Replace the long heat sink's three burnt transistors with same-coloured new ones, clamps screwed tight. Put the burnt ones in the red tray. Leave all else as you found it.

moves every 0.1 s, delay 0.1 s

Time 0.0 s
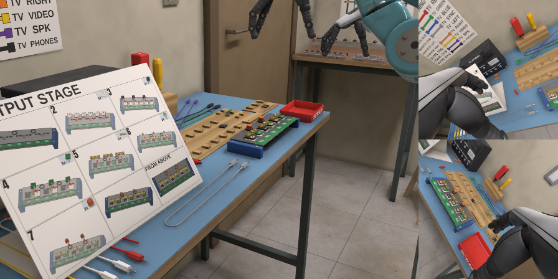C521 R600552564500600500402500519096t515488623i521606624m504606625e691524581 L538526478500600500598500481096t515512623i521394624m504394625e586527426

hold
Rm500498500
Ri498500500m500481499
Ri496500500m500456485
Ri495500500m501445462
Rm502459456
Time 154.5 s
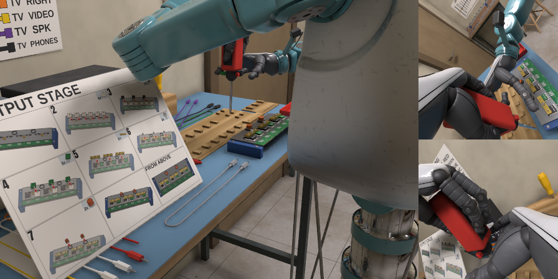C521 R515556513447517417416500554056t515499625i515595625m506543574e633542538 L516544515483598506467500406034t503487623i522441625m504436626e470528443

R511500493
R511500493
R507499496i501496501 L499499500500500500500
R502499499i501495501
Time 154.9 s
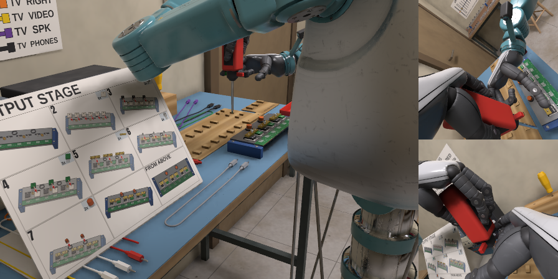C521 R520556510447518417416500554057t515499625i514598625m506543574e637542538 L516544515483598506467500406034t503488623i522441625m504436626e470528443

R493499507e493499502 Li497524489m500519491
R489499516i501493501e489500502
R500496530
R517493540i500501500 Lm502517492
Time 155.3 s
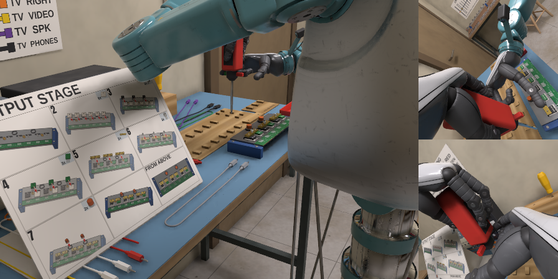C521 R518555513448518417415500553055t515499625i515594626m506543574e635541539 L516544515484598506467500406034t503488623i522440625m503436626e470528443

R528493545
R532494545501500499500t500502500i500498500 L503499502
R535498543510500494500t500506499i500491492e525475509 L509501509500502500500
R538503539519500488500t501509493i500489488 L517502519501503500500t511452485m500519491
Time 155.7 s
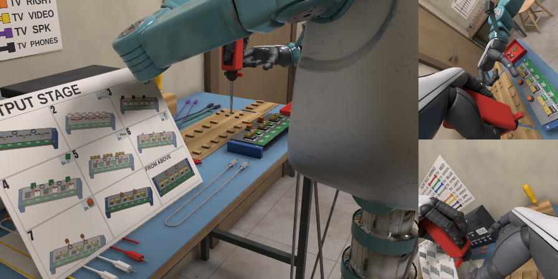C521 R528553531447518417416500553054t515499625i515593626m506543574e643540539 L516544516483598506467500406034t503487623i522440625m504436626e470528443

R541506536524500485500t500512486i500489483 L526503528502505499500
R542509533525501484500t501511484i501490489 L533504535503506499500
R541510532525501484500t500510488i501490494 L536505538503507499500t511453486m502517493
R541510532524500484500t501512494i501490499 L536505538503507499500
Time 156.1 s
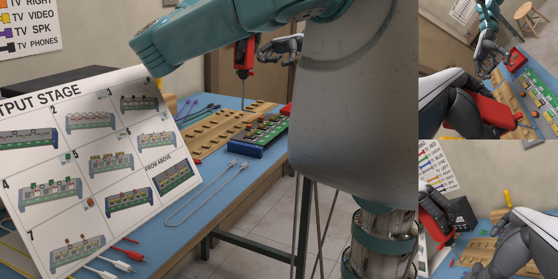C521 R545556546454553429416500554032t516513612i516577609m506543574e655524543 L526546527485598509461503408034t503487623i522440625m502436626e478528453

R541511532524500484500i501495500 L536505538503507499500
R541511531525500484500t501503499i501497500 L535505538503506499500t512452485m501518491
R540511531525500484500i500499500 L535508537503507499500e530494523
R540511530525501484500t500499500 L533511535504507499500e524488520
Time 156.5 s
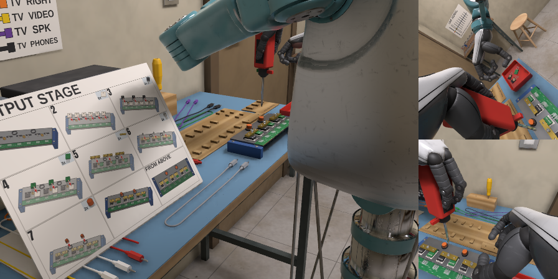C521 R563562561470583454416500555017t517524606i517569608m506543574e664514541 L541548543488598513452506412034t502487623i522440625m503435626e491527465

R540512530525501484500t500503500 L523516524t512453486m502517492e513488512
R539512529523500484500t500501500i501498499 L512518512e505493505
R531509524519500487500t500505498i501493497m500500498 L504512504501501499500e500497501
R523507517515500491500t500501500i500499500m500501500
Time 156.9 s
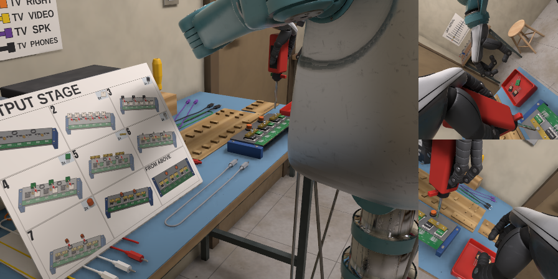C521 R581568575491599486417500556016t517525606i517568608m506543574e670509538 L552555553489598517447509415034t502487623i522440625m502435626e498523471

R512505509508500495500t500504499i500497499m500500499
R504502503503500498500t500500501i499504501m500500501 L500499500
Rm500500501
R500500500
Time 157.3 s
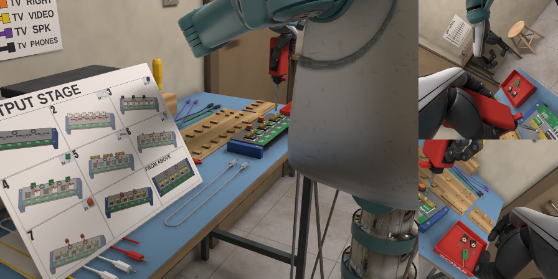C521 R588570580500600500417500556011t517528605i518565607m506543573e672508537 L552556554490598518447510416034t502487623i522440625m502435626e498523470

hold
L500501500
L500505501e499499500
L500507501e498497500
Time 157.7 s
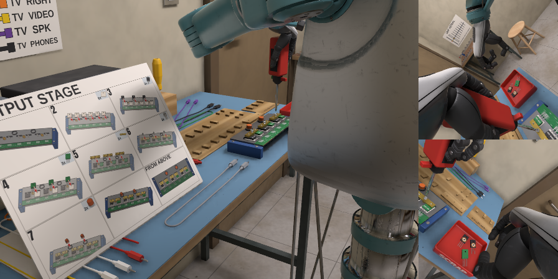C521 R588570580500600500417500556014t517527606i517568607m506543574e672508537 L552556554490598518447510416034t502487623i522440625m502435626e498523470

L500506500e498496500
L501504500e498495500
L501503499e498495501
R500500500 L500504500e497495500
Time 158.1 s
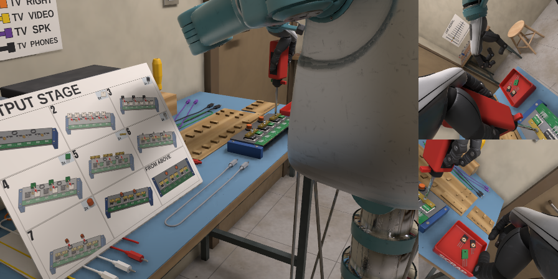C521 R588570580500600500417500556014t517527606i517568607m506543574e672508537 L552559554490598518447510416034t502487623i522440625m502435626e497522470

L499505500e497495500
L499507500e497496500
L499509499e498498500
L499510499e498500499
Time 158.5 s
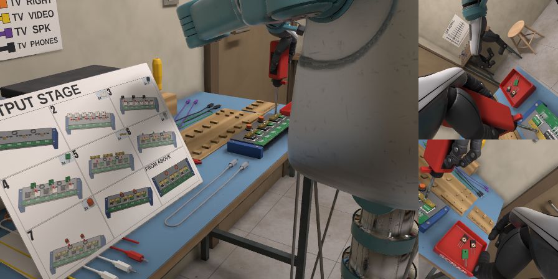C521 R588570580500600500417500556014t517527606i517568607m506543574e672508537 L552559554490598518446510416034t500487623i522441625m502435626e496519471

Le499502499
L498510500
hold
hold
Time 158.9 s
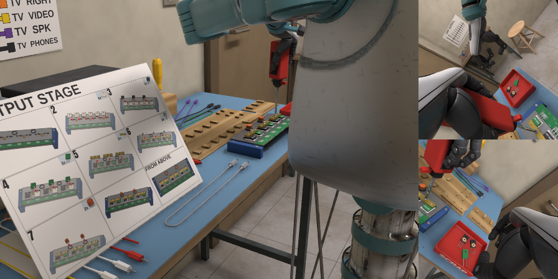C521 R588570580500600500417500556014t517527606i517568607m506543574e672508537 L552559554490598519446511416033t499486622i522441625m502435626e496518471

Lt516454487i498524488m502519492
hold
hold
L498508499t517454487i499526487e499500499
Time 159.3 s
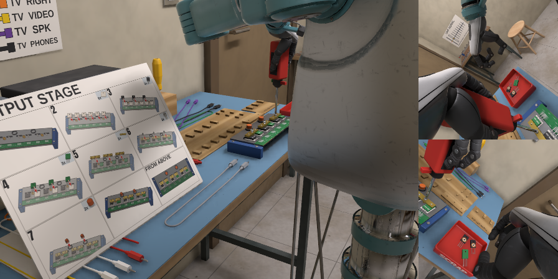C521 R588570580500600500417500556014t517527606i517568607m506543574e672508537 L552559554490598518446510416034t499487622i520441625m503435626e496518471

Le498497499
hold
Li497524489e498497500
hold
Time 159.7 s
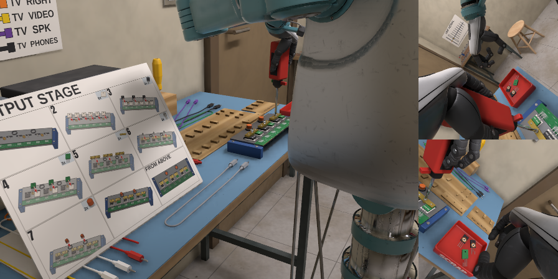C521 R588570580500600500417500556014t517527606i517568607m506543574e672508537 L552559554490598518446510416034t501487623i522441625m503435626e495516471

L498508500i497522489
hold
hold
Lt516453486i500528486m501518492
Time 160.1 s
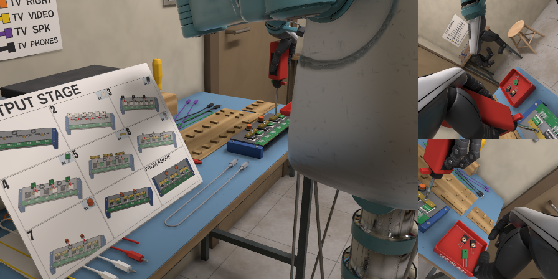C521 R588570580500600500417500556014t517527606i517568607m506543574e672508537 L552560554490598518446510416034t501487623i519440625m503435626e495515472

L499508500
hold
Li497524489m502517493
hold
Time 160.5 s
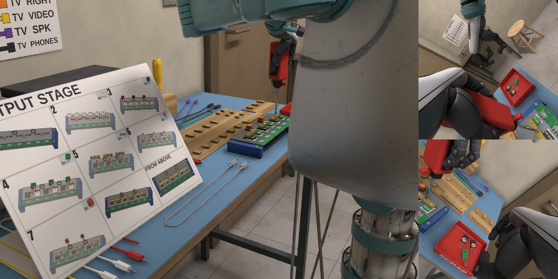C521 R588570580500600500417500556014t517527606i517568607m506543574e672508537 L552560554490598518446510416034t502487623i523441625m502436626e495515472

Lt514453486i496522490
hold
hold
Li494521490m501517492
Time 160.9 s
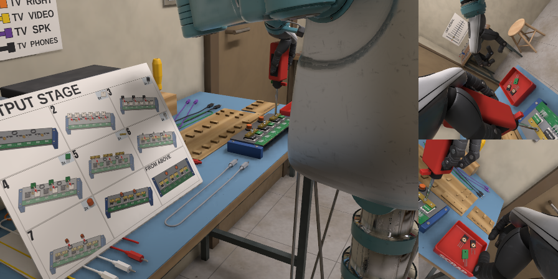C521 R588570580500600500417500556014t517527606i517568607m506543574e672508537 L551560554489598518447510416034t505488624i526441625m503436626e495515472

hold
Lt509452485i493520491
L502507498i491517492
L502503498
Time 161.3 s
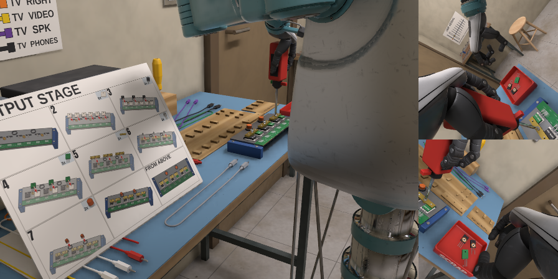C521 R588570580500600500417500556014t517527606i517568607m506543574e672508537 L551560554488598518448510415034t506488624i529442625m502437626e495515472

L501499499499501498500i492520491m502516493
L501495500500499498500t510453486i494524489
L501493501500497498500i496526488
L501492501501496499500t510453485i497528486m503518492
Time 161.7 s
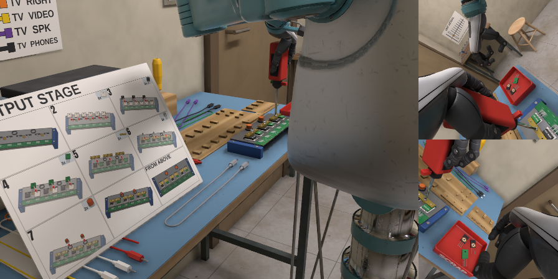C521 R588570580500600500417500556014t517527606i517568607m506543574e672508537 L552560554489598517449509415035t505487623i522438626m502435626e495515472

L500495500501495500500
L500496500500495500500
L500496501500495500500t511454486i495525488m501519491
L500496501500495500500
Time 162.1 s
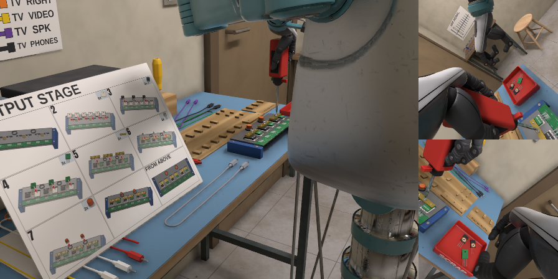C521 R588570580500600500417500556014t517527606i517568607m506543574e672508537 L552557554489598517455510411034t502486623i524440625m504435626e496514472

L500496500500495500500t513454487i495523490m501520491
L500494500500495500500
L499493497500496500500t514454486i496525488
L494495488500501500500i499529486
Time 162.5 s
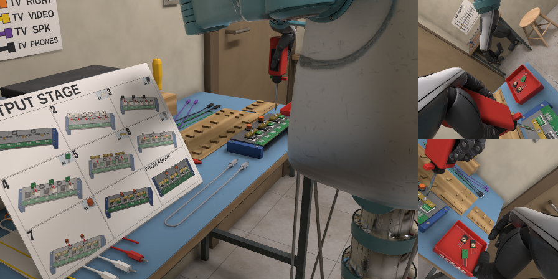C521 R588570580500600500417500556014t517527606i517568607m506543574e672508537 L552556555488598516462510408034t502486623i520439626m503435626e497513473

L486497478500506500500
L480498467500510500500e464498478
L479499464500511500500i496525488
L483502470499510501500
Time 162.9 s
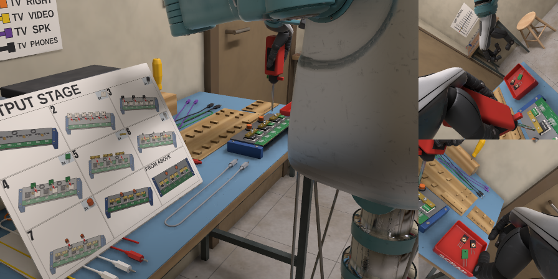C521 R588570580500600500417500556014t517527606i517568607m506543574e672508537 L547554546489598517456511411034t502486623i524440626m504435626e487513467

L489504480499507500500
L495504490
hold
hold
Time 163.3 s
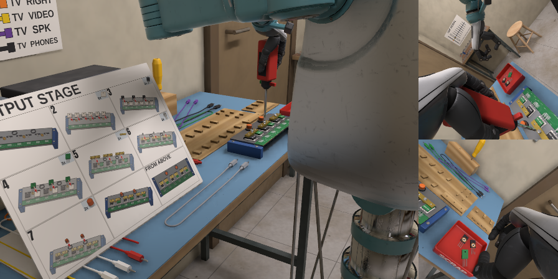C521 R588570580500600500417500556014t517527606i517568607m506543574e672508537 L541556537491598518447510416034t502486623i524440626m504435626e478514460

hold
L500500499
L499502499
L499502499501500500500
hold
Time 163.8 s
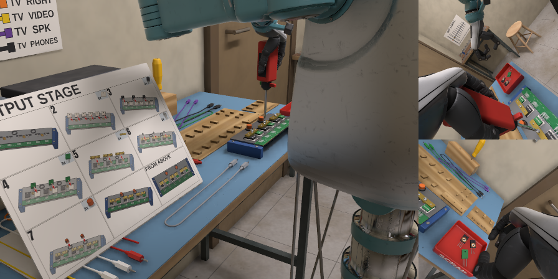C521 R588570580500600500417500556014t517527606i517568607m506543574e672508537 L541556537491598518447510416034t502486623i524440626m504435626e478514460

hold
L500503500
L500507500t514454487
L500506500
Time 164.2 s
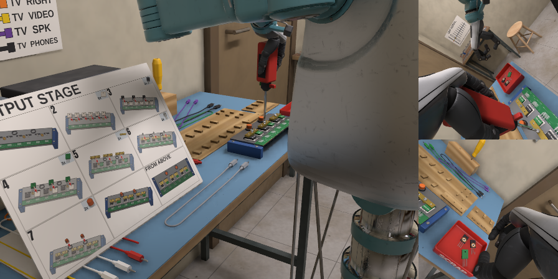C521 R588570580500600500417500556014t517527606i517568607m506543574e672508537 L541557537491598519447511416034t502486623i524440626m504435626e478515459

L500503500
L500502500
L500503500
L500504500
L500505500
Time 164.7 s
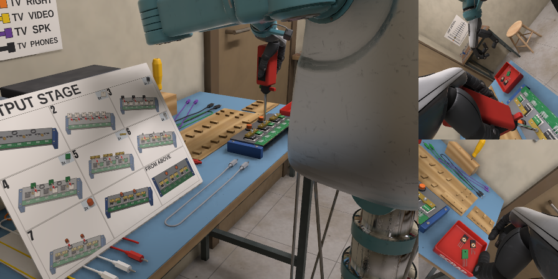C521 R588570580500600500417500556014t517527606i517568607m506543574e672508537 L541559537491598519447511416034t503486623i524440626m504435626e478516459

L500507500
L500509499t515454486m501520490
L500509499
hold
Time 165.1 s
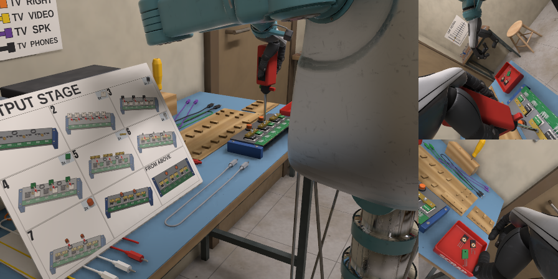C521 R588570580500600500417500556014t517527606i517568607m506543574e672508537 L541559537490598519447511416033t501486623i524440625m504435626e478517459

hold
hold
L499508499
Lt517454487i495525488
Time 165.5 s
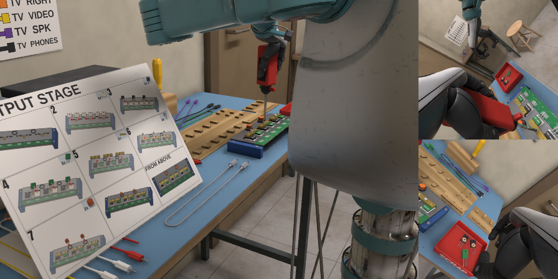C521 R588570580500600500417500556014t517527606i517568607m506543574e672508537 L541559537490598519447511416033t502486623i524441625m504435626e479517459

L499508499499500499500
hold
hold
hold
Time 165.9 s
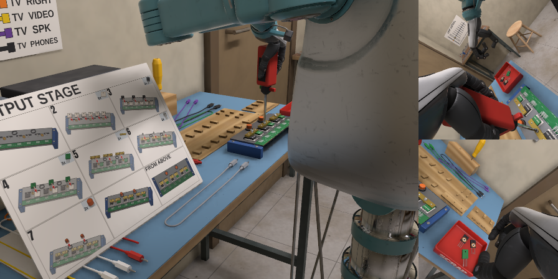C521 R588570580500600500417500556014t517527606i517568607m506543574e672508537 L541560537491598519447511416034t502486623i525441625m504435626e478517459

hold
hold
hold
L500508500t517453486
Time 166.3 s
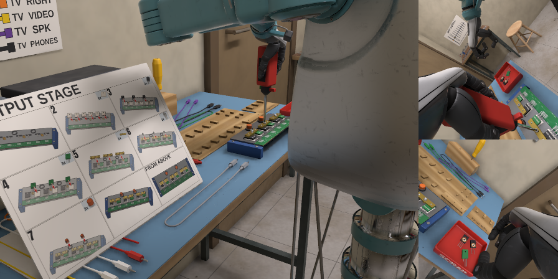C521 R588570580500600500417500556014t517527606i517568607m506543574e672508537 L541560537490598519447511416034t503487623i525441625m504435626e478517459

hold
L500508499
hold
hold
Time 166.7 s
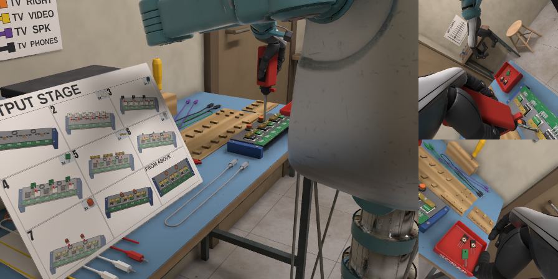C521 R588570580500600500417500556014t517527606i517568607m506543574e672508537 L541560537490598519447511416034t503487623i525440625m504435626e479517459

hold
hold
hold
Lt511452485i495528486m501518492
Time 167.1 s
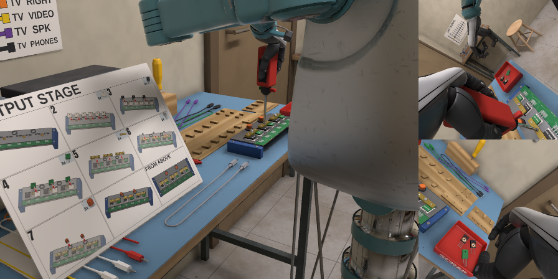C521 R588570580500600500417500556014t517527606i517568607m506543574e672508537 L541560537490598519447511416035t508488624i524439626m504436626e479517459

hold
Lt505452485i496531485
L503506499t504453485m501517492
L502501499
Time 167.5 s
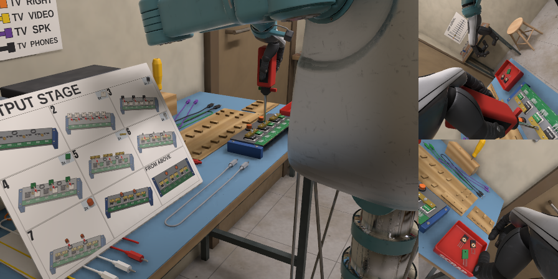C521 R588570580500600500417500556014t517527606i517568607m506543574e672508537 L540560537489598518448510415035t511488624i522437626m503437626e479517459

L502498500500501498500
L502494500500499498500t503453485m502516492
L502492500501497498500
L502492501501497499500t502453485
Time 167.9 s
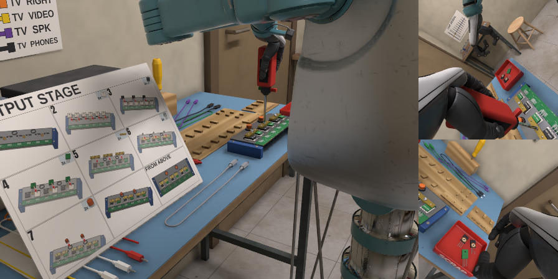C521 R588570580500600500417500556014t517527606i517568607m506543574e672509537 L540559537489598517450509414035t510487624i522437626m502437626e479516460

L502491501501496499500
L502490501501495499500t502453485
L502489501501495500500t510453485m503518492
L501488500501496500500
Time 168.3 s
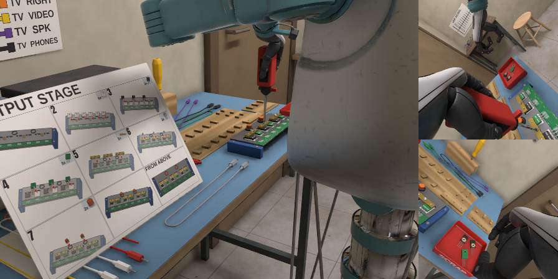C521 R588570580500600500417500556014t517527606i517568607m506543574e672508537 L541558537489598517457511410035t505487623i522438626m502436627e480517460

L499496498499495501500
L499496500499495500500
L496495494499499500500
L491497483500504500500e485495487
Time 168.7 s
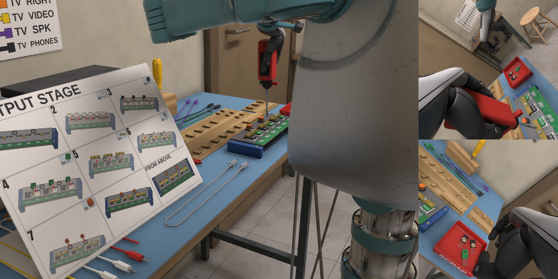C521 R588570580500600500417500556014t517527606i517568607m506543574e672508537 L541555537488598516463511408035t507487624i522438626m504436627e480516461

L484498472500508500500e476495476
L479498464500511500500e470496466
L480501466499510500500e474498466
L485505473499508500500e481500472
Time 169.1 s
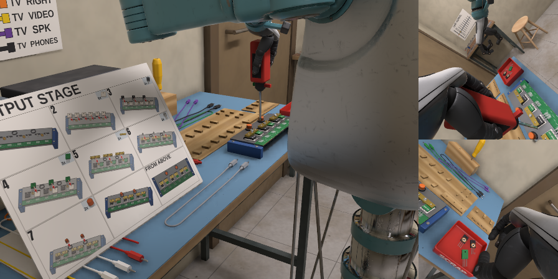C521 R588570580500600500417500556014t517527606i517568607m506543574e672508537 L534554525490598518452511413035t507487624i522439626m504436627e471514452

L491505484499505500500
hold
hold
hold
